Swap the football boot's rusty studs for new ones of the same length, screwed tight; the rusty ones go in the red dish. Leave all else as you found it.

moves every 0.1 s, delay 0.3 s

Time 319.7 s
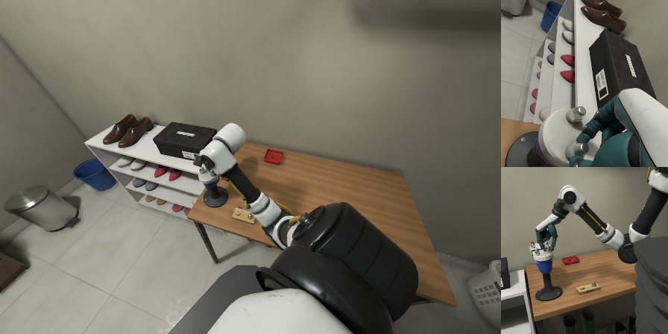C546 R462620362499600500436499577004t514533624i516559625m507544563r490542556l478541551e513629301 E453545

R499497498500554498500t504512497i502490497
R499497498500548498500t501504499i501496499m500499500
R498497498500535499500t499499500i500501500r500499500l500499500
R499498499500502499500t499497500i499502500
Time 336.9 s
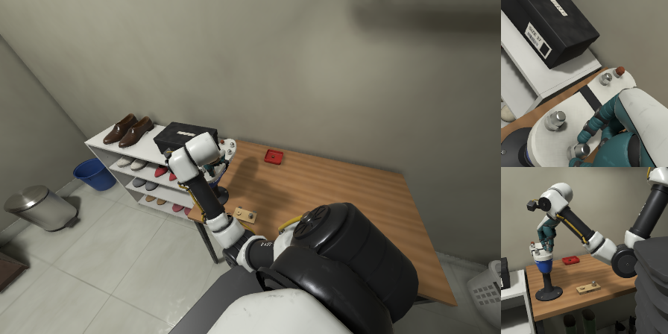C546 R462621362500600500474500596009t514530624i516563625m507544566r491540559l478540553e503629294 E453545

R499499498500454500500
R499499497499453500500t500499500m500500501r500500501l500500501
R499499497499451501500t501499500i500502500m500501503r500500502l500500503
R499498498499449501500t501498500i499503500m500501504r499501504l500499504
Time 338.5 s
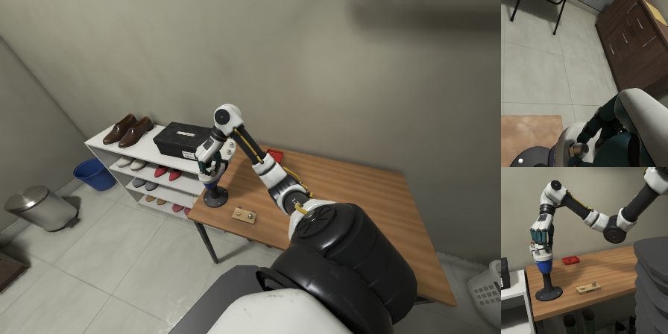C546 R462620361500600500419500441006t515531624i516560624m506544574r490540565l479539559e528609328 E453545

R500499499500555500500m500500497r500500497l500500498
R500499499500559500500m500500497r500500497l500500498
R500498498501556501500
R499498498501551500500m500500497r500501497l500501498
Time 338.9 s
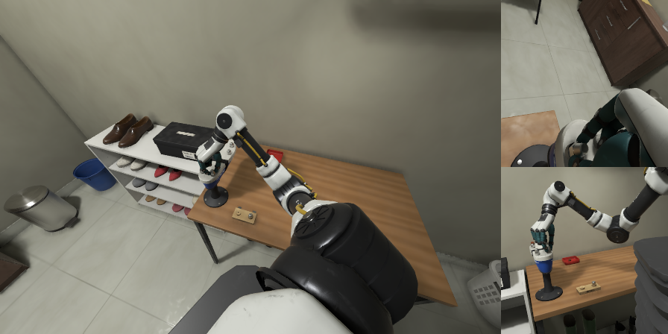C546 R462621361501600500408500462004t515532624i516559625m506544570r490540561l479540555e534610327 E453545

R499499499501547500500
R499499499500545500500m500500497l500501498
R499498499500544500500
R499498499500545499500m500501498r499501499l500501499
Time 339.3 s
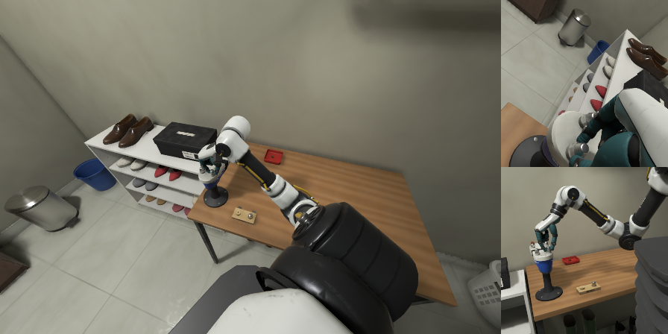C546 R462620362500600500410500543004t514533624i516559625m506544566r490540558l479540553e531623312 E453545

R500499498500545498500
R499499498500545498500t503514496i502488496
R499499498500542498500t501507498i501494498
R499498498500536499500t500499500i500501500m500499501r501499500
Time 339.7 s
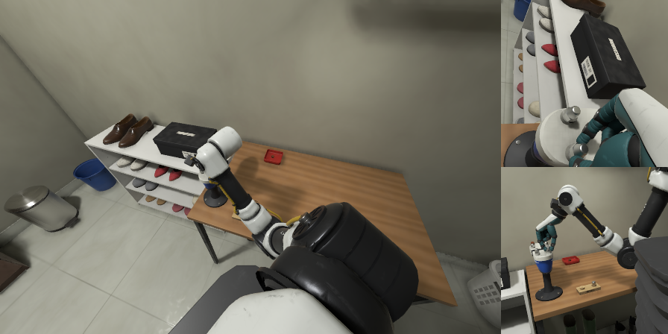C546 R462620362498600500445499584004t514532624i516559625m506544564r490541557l478541551e512629300 E453545

R499498498500512499500t500497500i500502500
R499499498500479499500t500495500i499504500
R500499499500457499500i500503500
R501498499500452500500m500500501r500500501l500499501
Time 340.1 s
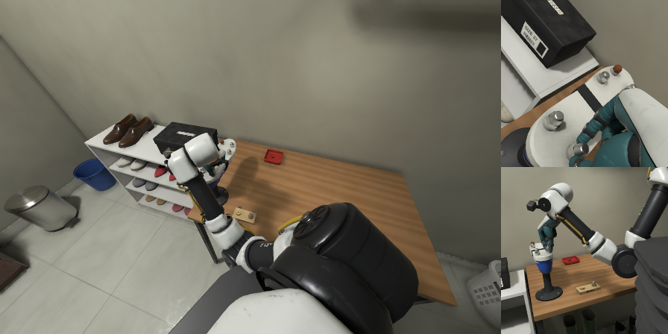C546 R462620362499600500499500600006t514532624i516560625m506545563r490541556l478541551e493627289 E453545

R500498499500454500500t501499500i500502500m500501504r500500504
R499498498500455500500i499502500m500500504r499500507l501498505
R498498497500455500500l500499504
R499498497499456500500i500501500m500498505r500499503l500499503
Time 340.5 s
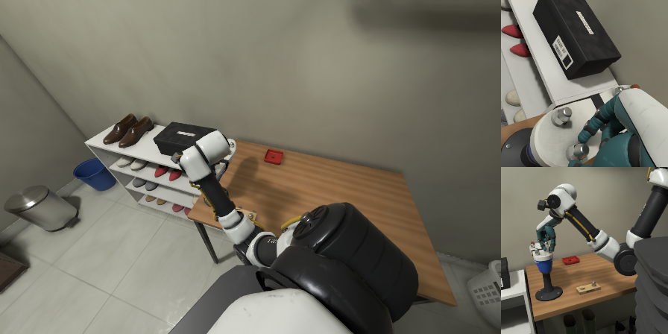C546 R462621362500600500459500591012t514527624i516564625m506544564r491541557l478541551e505629296 E453545

R499499497499453500500r500500502l500500502
R499499497499450501500r500500502
R499498498499446501500m500500502r500500502l501500502
R499498499499442501500m500501502r500500502
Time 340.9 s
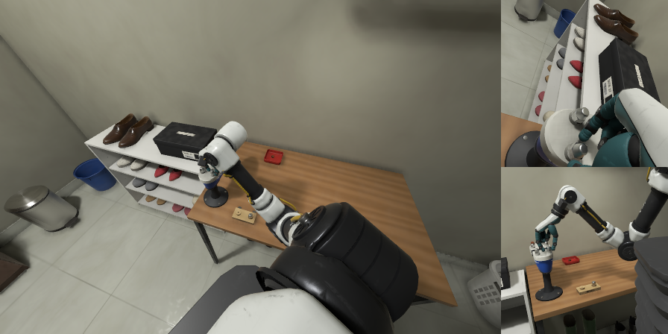C546 R462621362501600501410501544013t515527624i515567625m506543570r490540563l478539556e534620316 E453545

R499497499499446501500t501504500i500496500m500501502l500500502
R498497499499456501500l500500502
R499497499499472501500t500504500i500496500
R499498498500491501500t500503500i500496500
